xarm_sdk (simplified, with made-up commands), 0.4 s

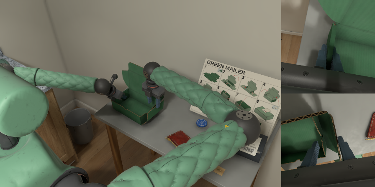R 754 83 122, 3 3 -100, -8 -100 -4, 45. L 783 333 33, 65 -5 -76, -7 -100 0, 9. Base. Camera -44 -540 1007, 58 52 -63, 62 -78 -7
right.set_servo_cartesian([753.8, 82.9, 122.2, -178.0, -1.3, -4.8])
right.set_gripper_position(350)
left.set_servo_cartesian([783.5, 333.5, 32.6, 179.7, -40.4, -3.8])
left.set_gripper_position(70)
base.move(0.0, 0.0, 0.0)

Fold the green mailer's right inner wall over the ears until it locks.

right.set_servo_cartesian([749.6, 0.3, 118.3, -150.3, -4.7, -8.2])
left.set_servo_cartesian([783.5, 331.0, 32.3, 180.0, -40.1, -3.9])
left.set_gripper_position(0)
base.move(0.1, 0.1, 0.1)
